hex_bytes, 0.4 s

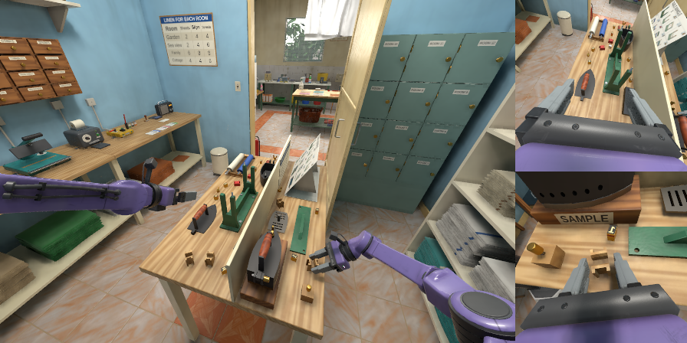R 223 699 436, -76 64 6, 7 -1 100, 46. L -267 405 508, 21 58 79, 97 0 -26, 94. Base. Head 8 32. Camera 731, 0 53 85, 100 0 0

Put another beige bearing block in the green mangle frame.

7FF802805800800800EFA800800800800800800000800800800800800
